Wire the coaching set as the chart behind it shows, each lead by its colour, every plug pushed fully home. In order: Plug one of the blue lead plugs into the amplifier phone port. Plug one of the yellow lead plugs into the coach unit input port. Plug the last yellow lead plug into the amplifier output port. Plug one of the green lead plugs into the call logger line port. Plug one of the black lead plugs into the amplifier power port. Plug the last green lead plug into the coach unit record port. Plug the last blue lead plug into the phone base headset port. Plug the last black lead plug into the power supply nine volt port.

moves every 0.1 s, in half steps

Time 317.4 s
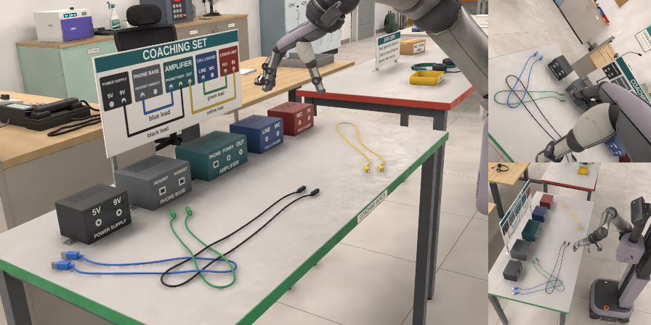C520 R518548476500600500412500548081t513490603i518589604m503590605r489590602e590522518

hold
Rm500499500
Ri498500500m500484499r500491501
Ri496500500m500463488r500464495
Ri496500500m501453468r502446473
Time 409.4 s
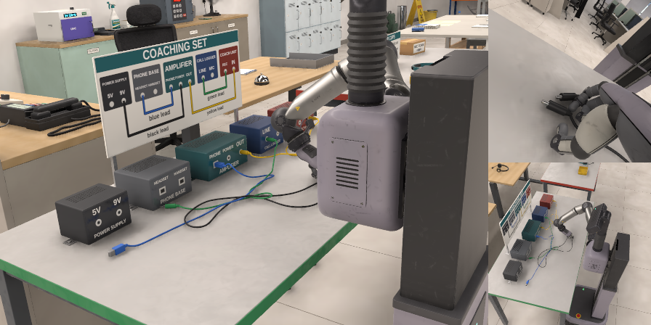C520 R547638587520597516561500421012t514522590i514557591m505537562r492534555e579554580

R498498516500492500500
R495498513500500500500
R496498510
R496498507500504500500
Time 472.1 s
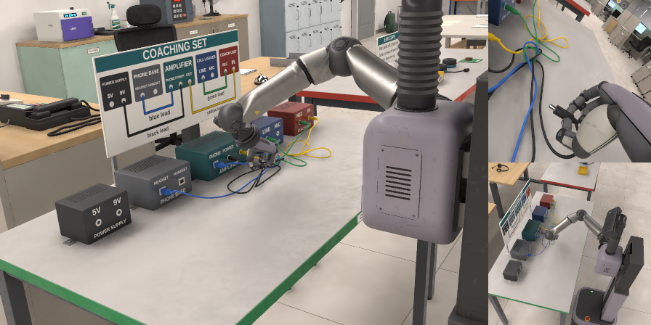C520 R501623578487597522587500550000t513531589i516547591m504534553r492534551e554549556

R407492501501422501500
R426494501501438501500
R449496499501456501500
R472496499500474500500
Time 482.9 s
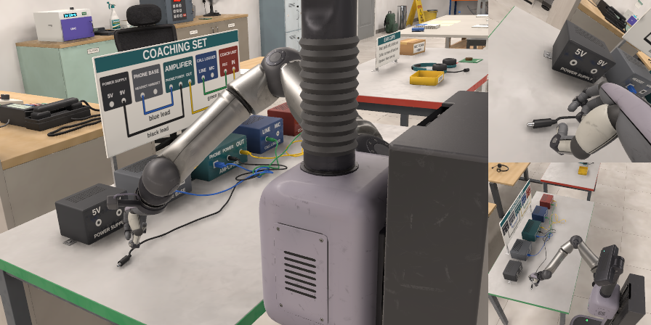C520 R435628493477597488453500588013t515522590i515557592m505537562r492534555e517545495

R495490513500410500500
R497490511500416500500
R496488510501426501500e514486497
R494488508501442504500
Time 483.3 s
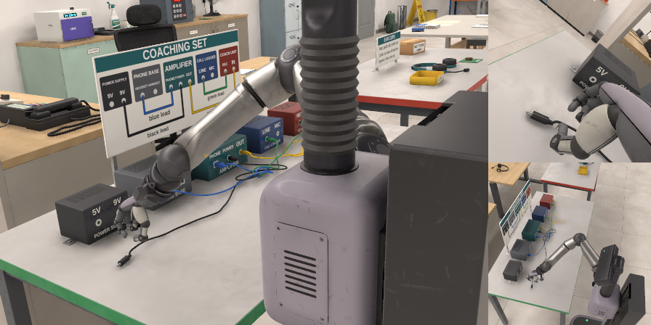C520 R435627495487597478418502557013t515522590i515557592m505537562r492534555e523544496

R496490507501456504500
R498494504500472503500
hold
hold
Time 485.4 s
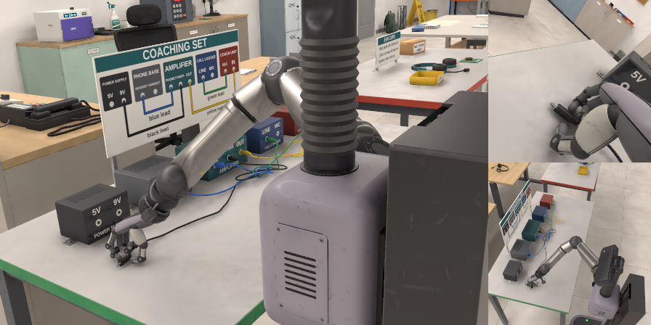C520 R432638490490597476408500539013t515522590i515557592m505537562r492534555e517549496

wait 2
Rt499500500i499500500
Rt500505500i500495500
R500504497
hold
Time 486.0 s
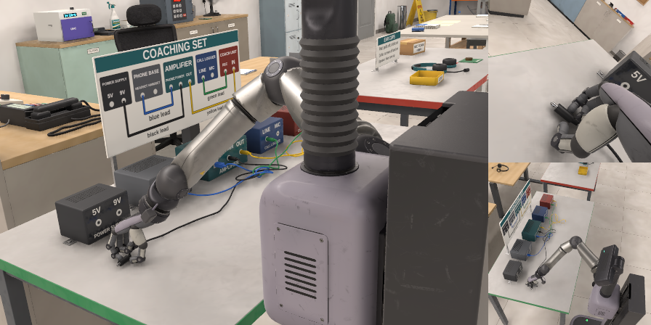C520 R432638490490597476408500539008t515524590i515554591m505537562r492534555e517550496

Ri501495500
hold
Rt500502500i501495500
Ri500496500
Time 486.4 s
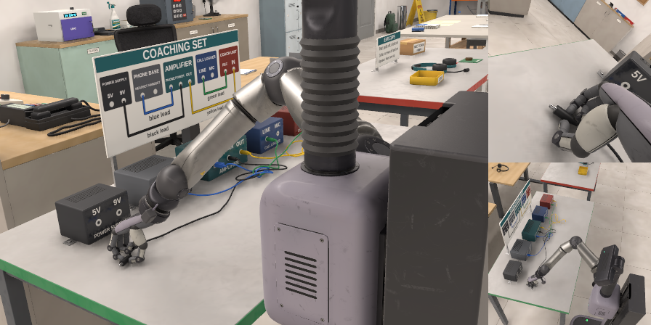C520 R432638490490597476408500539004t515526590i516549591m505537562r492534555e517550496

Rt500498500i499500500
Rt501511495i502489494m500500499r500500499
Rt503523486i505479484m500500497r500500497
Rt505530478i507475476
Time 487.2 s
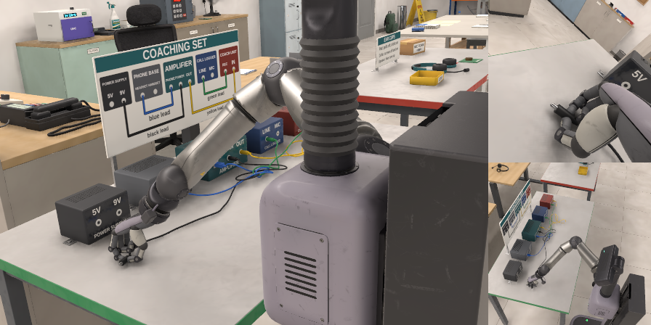C520 R432638490490597476408500539000t515530589i516547590m505534557r492534551e517550497

hold
hold
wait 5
R500494500
R500486503
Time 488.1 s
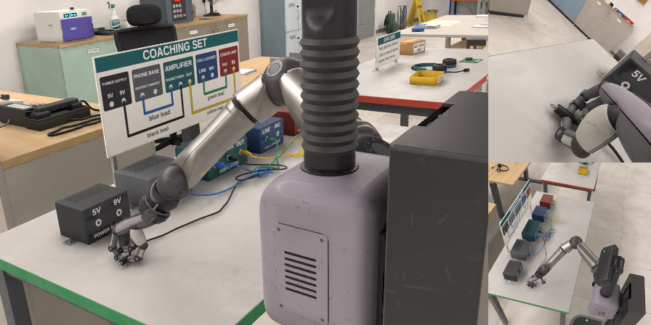C520 R432638490490597476408500539000t515531589i516547591m504534554r492534551e517550496

R504466513e505466487
R508448523500504500500e521466493
R512436536500516500500e533464494
R515436544500532500500e537468495
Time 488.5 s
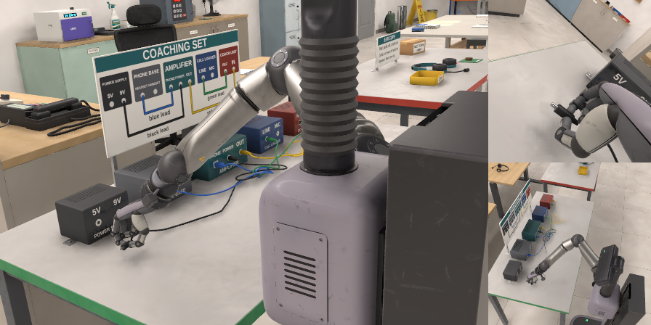C520 R434630495489597476410500543000t515531589i516548591m504534554r492534551e519545495

R515450544501552499500e531476498
R513466540501570499500e520488500
R512478536501584501500
R509486533501592501500
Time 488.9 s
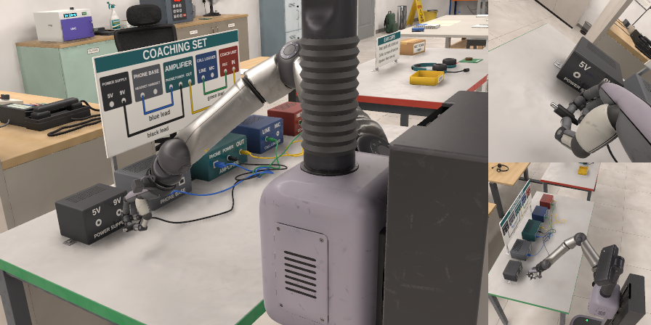C520 R436625502482597482433501574000t515531589i516548591m504534554r492534551e523542495

R508488531501596501500
R508490531501598501500
R509492530501598501500
R509492530501598501500
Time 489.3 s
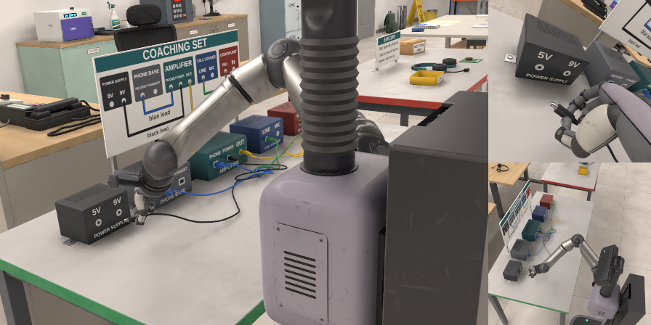C520 R437624508475597495482501598000t515531589i516548591m504534554r492534551e517541492

R511494529503596500500
R509494527501596499500
R508494526501590499500
R508494523500582500500
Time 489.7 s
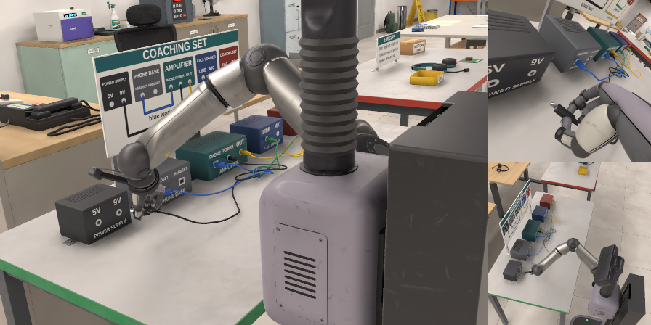C520 R438623513476597509534500594000t515531589i516548591m504534554r492534551e507542488

R505494517500564500500
R504496510500544500500
R503498506501526499500
hold
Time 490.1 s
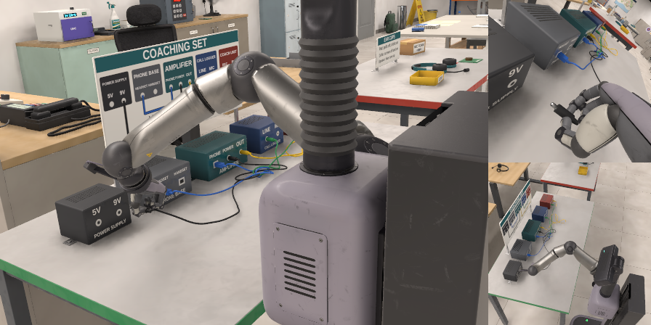C520 R439623515479597514556500583000t515531589i516548591m504534554r492534551e502545485

R501498499
hold
hold
R493502504
R484510510500502500500
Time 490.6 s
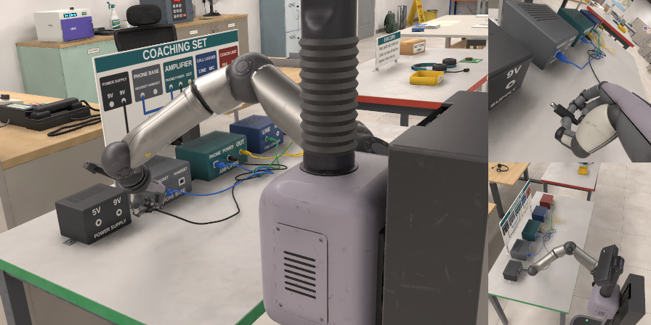C520 R439623516479597515558500582000t515531589i516548591m504534554r492534551e501545485

R468520522500504500500
R457528530501506501500
R450532534501506501500
R450528534500506503500
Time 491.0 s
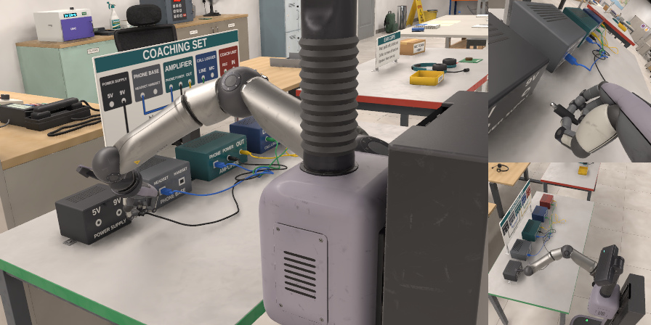C520 R433627520480597516560500580000t515531589i516548591m504534554r492534551e495552484

R458518529
R470510521
R481502512
R489500505
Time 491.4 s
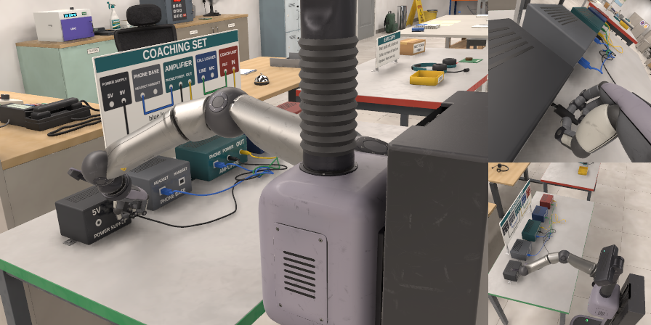C520 R427630525479597515561501579000t515531589i516548591m504534554r492534551e490560482

hold
hold
hold
hold
R490496501
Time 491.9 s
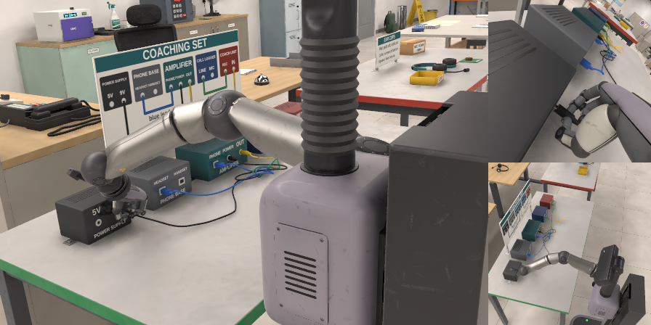C520 R427630525479597516561501579000t515531589i516548591m504534554r492534551e490561481

R483496500
R479496501
R474496502
R473496506
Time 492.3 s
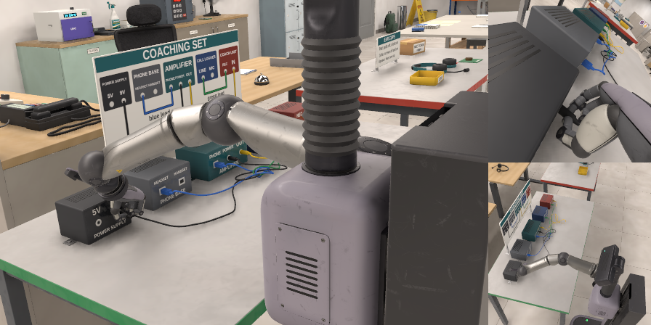C520 R426630525479597516562501579000t514532588i515549591m504534554r492534551e488563480

R473496509
hold
R484492510
hold
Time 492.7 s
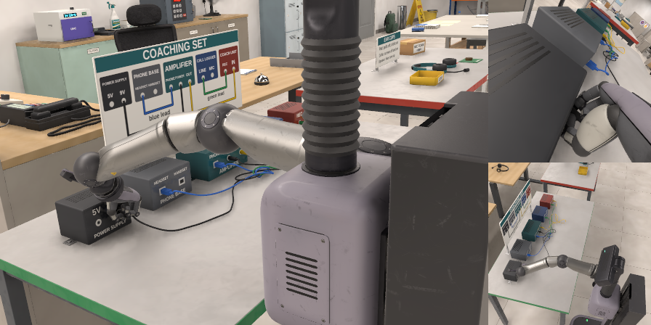C520 R423631525480597515561501579000t514536585i516545594m504535553r492534551e486566478

Rm500497501
Rm501496502
Rm501494502
R491492505m500494503
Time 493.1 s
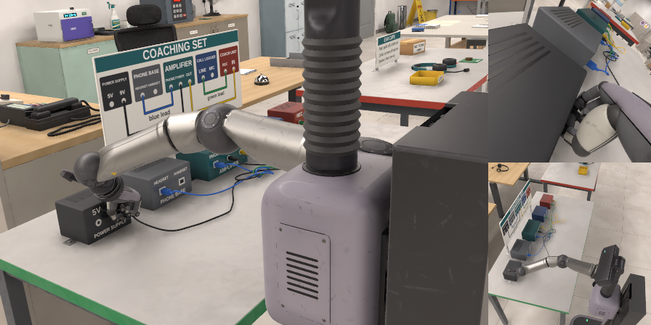C520 R423631525480597515561501579000t514536585i516544594m505533553r492534551e486566478

R496494501
R500496497
R504498496
R506500494
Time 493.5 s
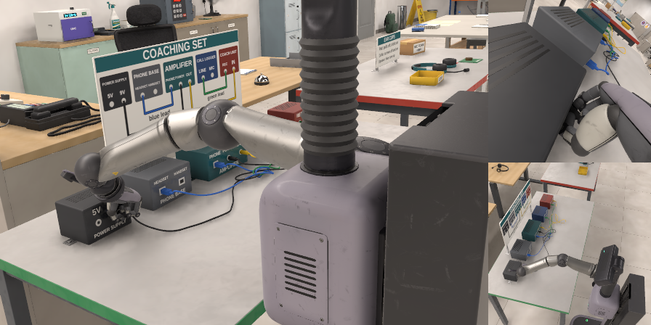C520 R423631525479597515561501579000t515536584i516543594m505531554r492534551e487564479

R506498494
hold
hold
hold
R503498497t501509498i503486485m500507509r500500505
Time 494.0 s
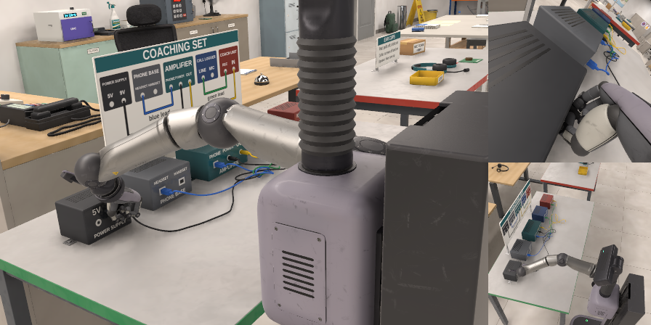C520 R423631525480597515560501580000t516536584i516543593m505530554r492534551e487564480

R501498499t498484507i499509496m500508510r500500506
Rt497476507i497522495r500500506
Rt498475506i497522494m500506509
R503500503t499490501i498516494
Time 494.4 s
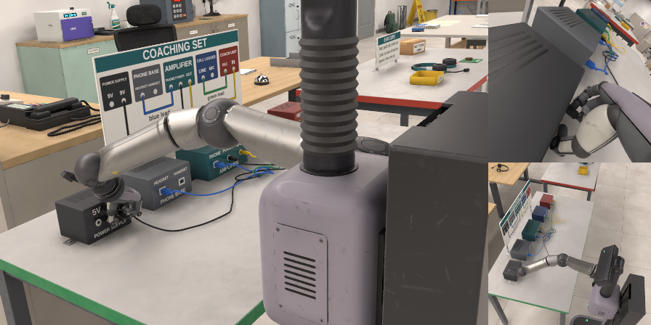C520 R424630525479597515561500579020t513517591i514562590m505538561r492534557e487564479

R503502503t500501499i499502500m500502504
R504502504i500495503m500501504
R506502506t501503499i501493503r500500499
R506502506i500495502m500501504r500500498
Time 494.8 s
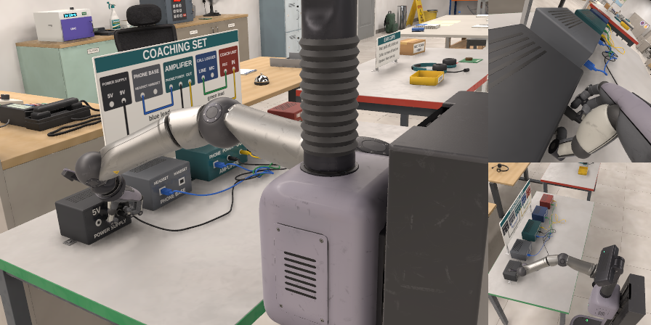C520 R424630525479597516561500579021t513517590i514563591m505539563r492534558e488563480

R506502506m500499503
hold
R501500499
Rm501499500
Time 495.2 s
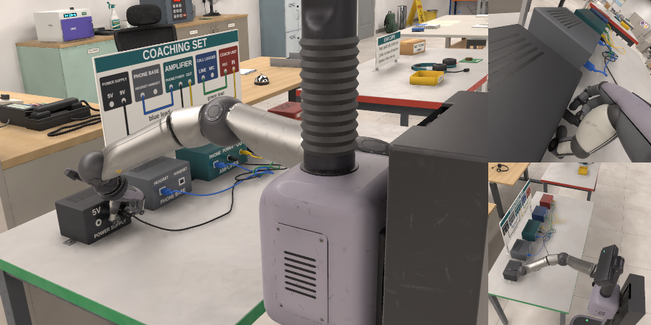C520 R425630526479597516561500579018t514518590i514560592m505538566r492534556e488563480

hold
Rm500499499
Rm500499498
R499496496t499493501i499507500m500499499
R500492494m500499499
R504480493m500499499
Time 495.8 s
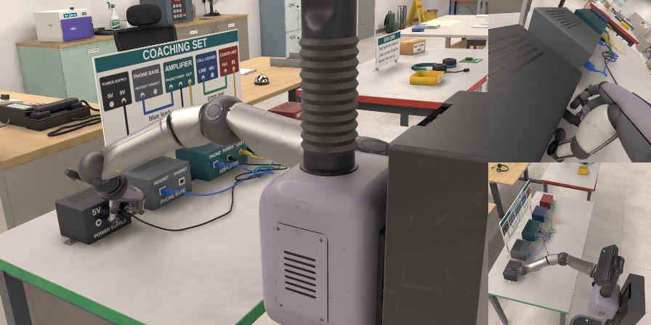C520 R425630526479597515561501579025t514514591i513565592m506537564r492534556e488563480

R510468490501502499500t499498500m500499498
R524454482
R543442470
R562432457
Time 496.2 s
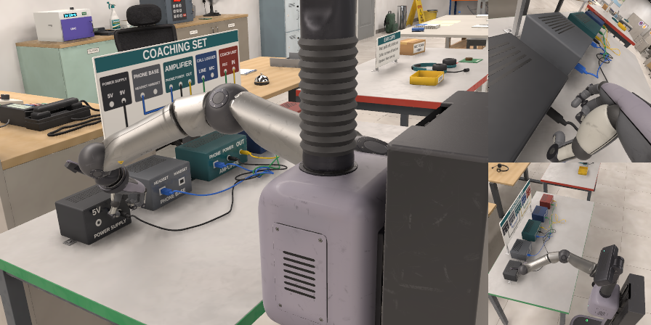C520 R428624524479597516562500579027t513512591i513567592m506536562r492534556e492556482

R578424445
R589418437
R593412433
R593412433499500499500
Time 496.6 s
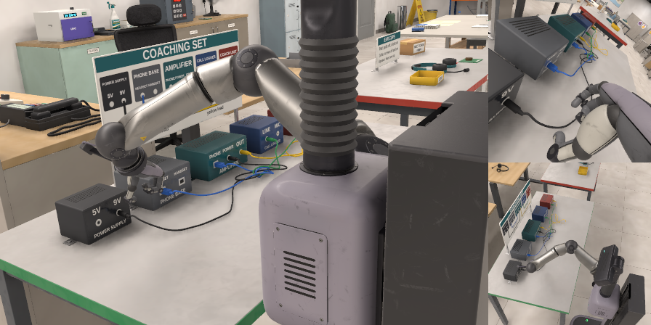C520 R441611515479596516562500579027t513512591i513567592m506536562r492534556e505540485

R586416437
R573428446
R555444459
R536464474
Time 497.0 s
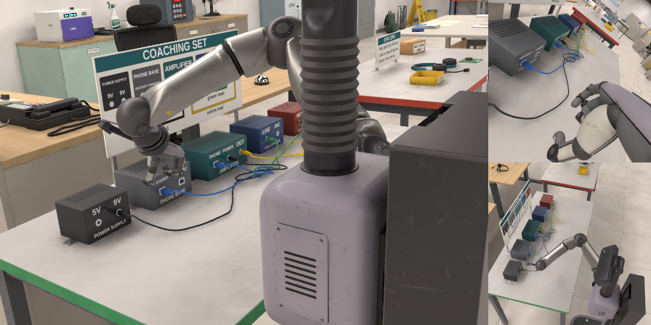C520 R454599506479596516561500579027t513512591i513567592m506536562r492534556e518530484

hold
R507492493
hold
hold
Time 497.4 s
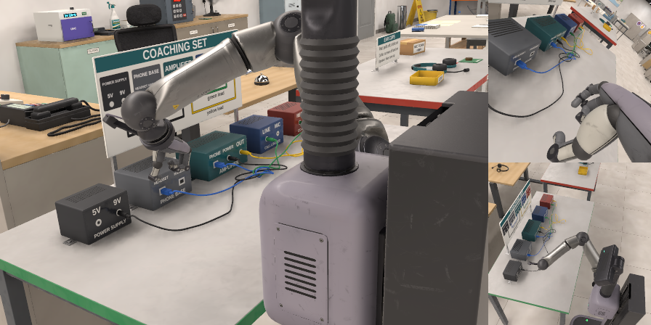C520 R456597504480597516562500579027t513512591i513567592m506536562r492534556e520529484

hold
hold
hold
hold
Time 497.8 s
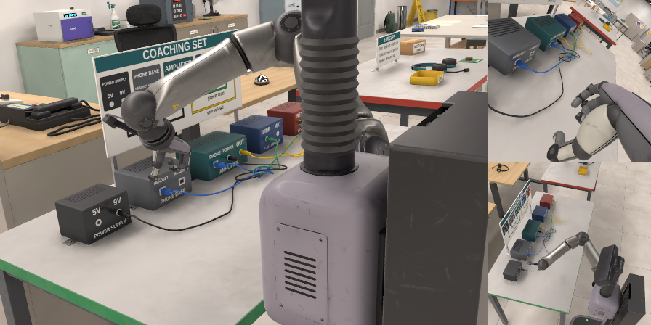C520 R456597504480597516562500579027t513512591i513567592m506536562r492534556e520529484

hold
hold
hold
hold
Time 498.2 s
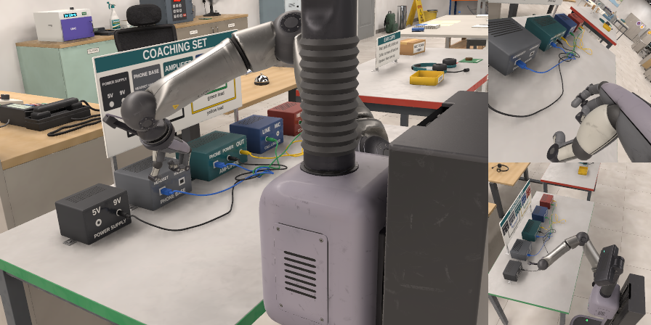C520 R456597504480597516562500579027t513512591i513567592m506536562r492534556e520529484

done
